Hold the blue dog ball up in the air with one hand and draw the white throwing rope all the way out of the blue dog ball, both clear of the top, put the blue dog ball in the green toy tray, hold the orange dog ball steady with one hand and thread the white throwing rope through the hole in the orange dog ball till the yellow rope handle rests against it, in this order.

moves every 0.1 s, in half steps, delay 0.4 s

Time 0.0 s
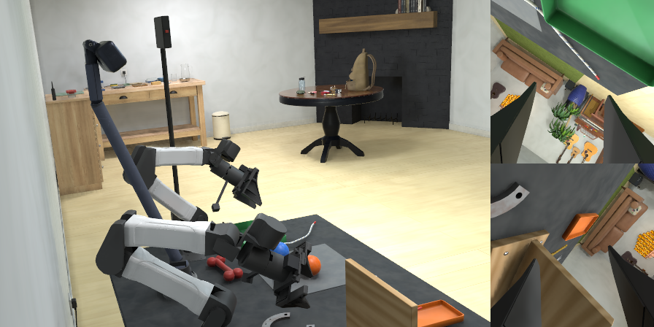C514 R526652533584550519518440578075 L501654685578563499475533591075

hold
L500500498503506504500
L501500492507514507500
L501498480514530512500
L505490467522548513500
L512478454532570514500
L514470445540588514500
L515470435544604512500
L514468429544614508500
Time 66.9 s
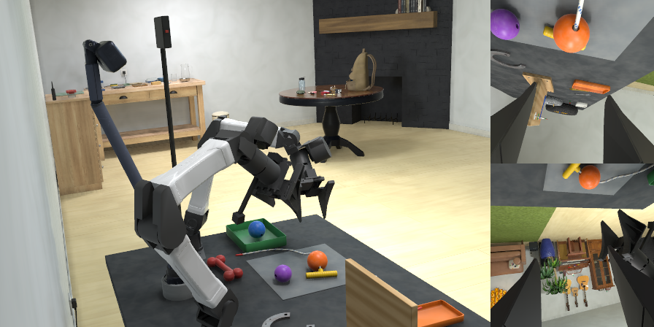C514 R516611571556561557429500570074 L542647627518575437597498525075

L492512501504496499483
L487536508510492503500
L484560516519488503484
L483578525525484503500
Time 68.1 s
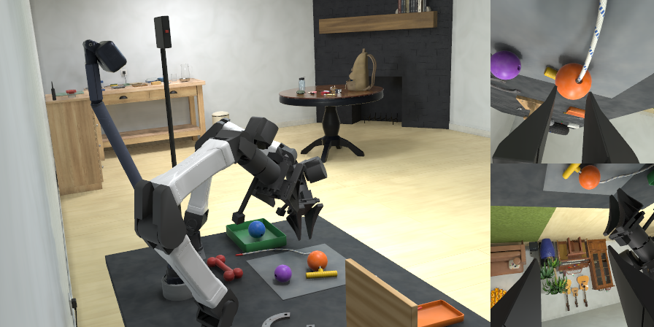C514 R516611571556561557429500570074 L535664630515582445595504531033

L510538486
hold
hold
hold
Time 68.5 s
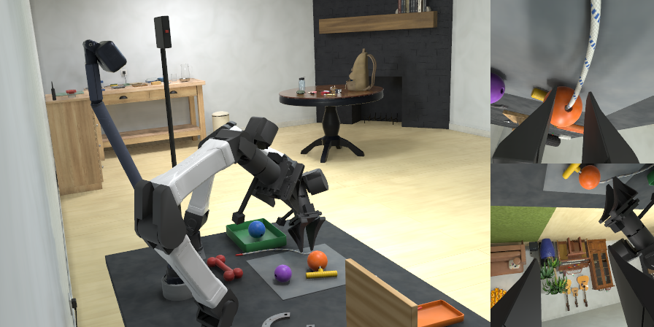C514 R516611571556561557429500570074 L536674630517585450594502534033

hold
L496522503504500501497
L496522503504502501500
L496522503504504501497
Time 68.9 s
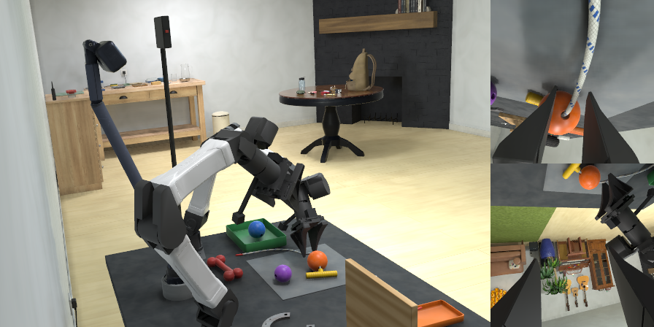C514 R516611571556561557429500570074 L538676628519585450594500535033

hold
L496522501504504501497
hold
L496520501504502501497
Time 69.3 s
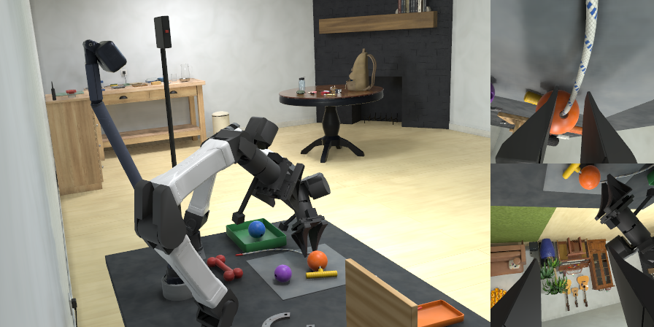C514 R516611571556561557429500570074 L539676628519584450594500535030

hold
L496520501504502501497
hold
L496520503504502501497
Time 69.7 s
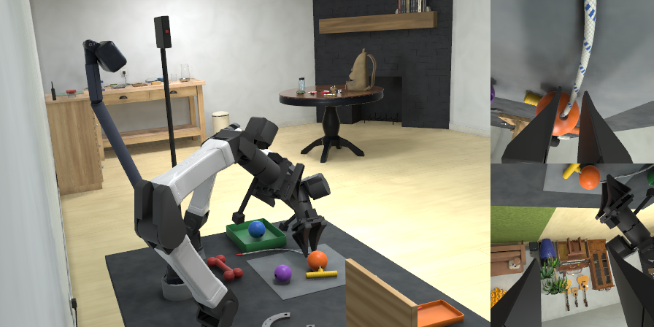C514 R516611571556561557429500570074 L539676628519584450594499535024

hold
L496520503504502501497
L493516507505500503500
L488508514503496506497
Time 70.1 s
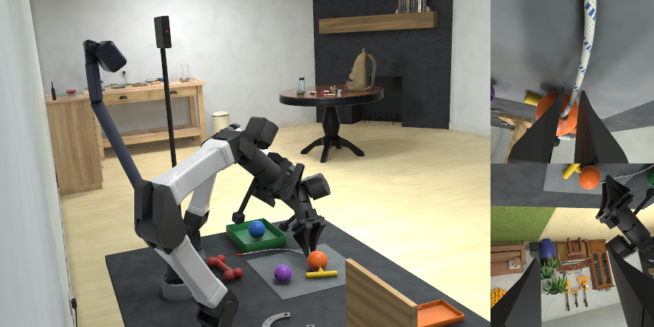C514 R516611571556561557429500570074 L539676628519584450594499534018

L488502516503496504500
L492500515498500500497
L494500513498502498500
L496496513497502496500
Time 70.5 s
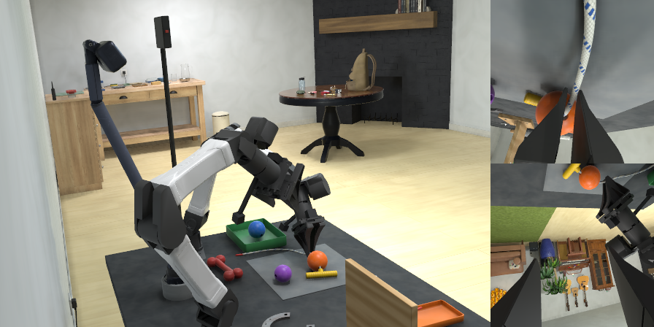C514 R516611571556561557429500570074 L539676628519584450594499534012

L497492508
hold
hold
L502488500495502495500
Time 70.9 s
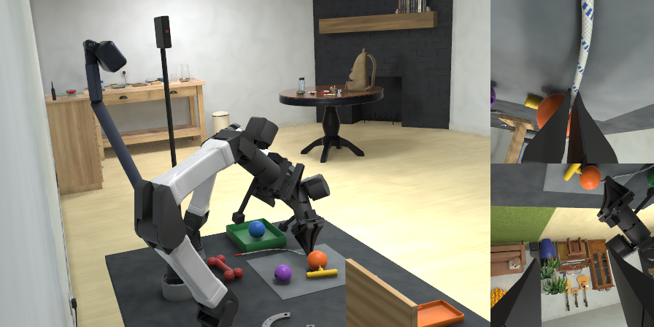C514 R516611571556561557429500570074 L538677629519585451594500535005

L502488500
hold
hold
L498482500496500499490
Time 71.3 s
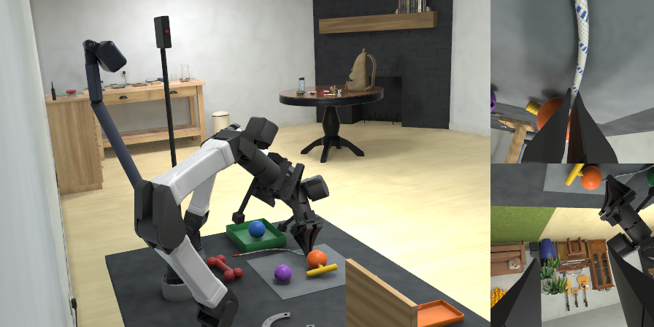C514 R516611571556561557429500570074 L538678630519585451594500535005

L496474501496498501500
L493470497
L493466493496500501510
L497466492496500501508
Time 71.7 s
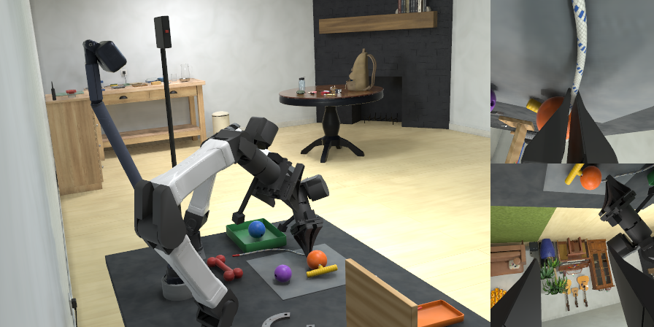C514 R516611571556561557429500570074 L538677630519585450594500535005

hold
L503470492
L503472492495500497513
hold
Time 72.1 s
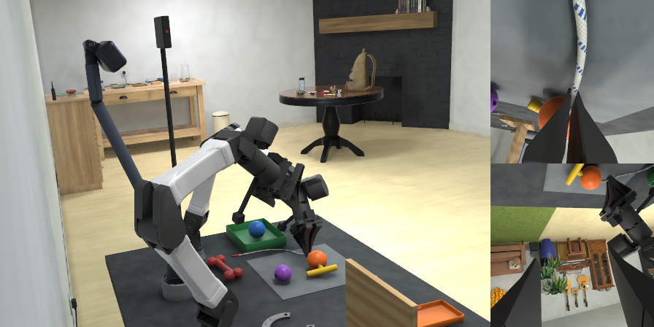C514 R516611571556561557429500570074 L537677630518585450594500535004

hold
hold
L503474493495500497511
L503466504
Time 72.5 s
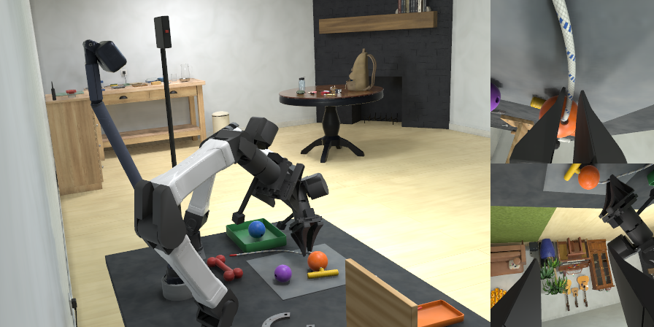C514 R516611571556561557429500570074 L536676630517585450594501535025

L502454514497500494510
L499440522
L500422526495502493511
L498402529488500490500
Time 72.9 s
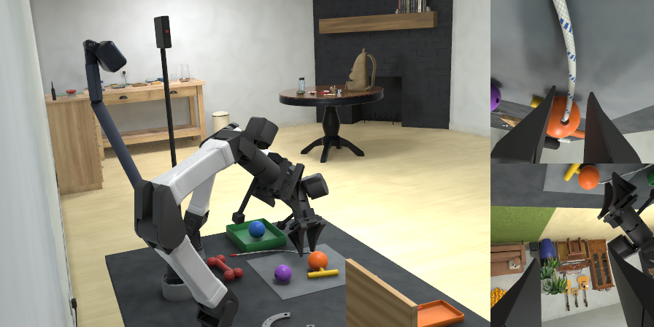C514 R516611571556561557429500570074 L536676630517585451594501535036

L496384527482498488512
L492358525472494488500
L489340524464492487506
L490344518460492488500
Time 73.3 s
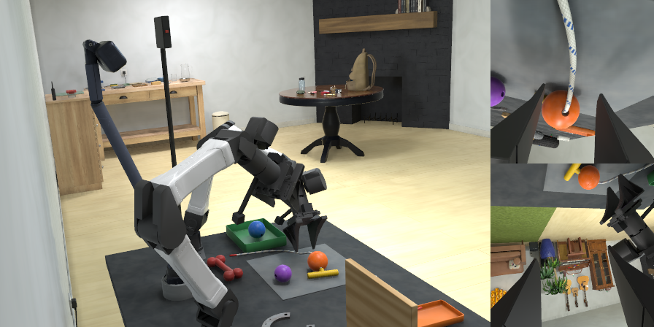C514 R516611571556561557429500570074 L536671633518585451593501536057

L487366510464494489500
L482408501471498496500
hold
hold
